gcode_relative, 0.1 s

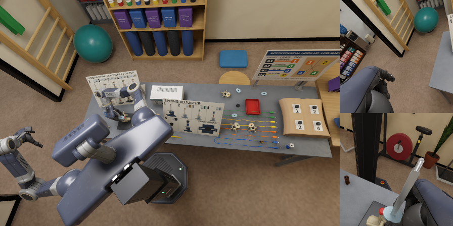R 445 -111 133, -28 -24 -93, -66 76 1, 17, tips 16 22 125, 16 65 125, 6 44 67, -10 42 61, -21 40 55. L 481 291 484, 0 0 -100, -100 0 0, 68, tips 15 10 124, 15 -103 125, 6 -43 75, -10 -40 67, -22 -39 61. Base. Camera -289 -171 1305, 37 -18 -91, -68 -72 -14

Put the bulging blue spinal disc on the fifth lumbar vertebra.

T1 G91 G1 X0.0 Y0.0 Z0.0 A0.0 B0.0 C0.0 S18.6
T1 M100 (thumb) 0.0 -1.1 0.0
T1 M100 (index) 0.0 2.2 -0.1
T2 G91 G1 X0.0 Y0.0 Z0.0 A0.0 B0.0 C0.0 S51.2
T2 M100 (thumb) 0.0 -3.1 0.6
T2 M100 (index) 0.0 3.6 0.8
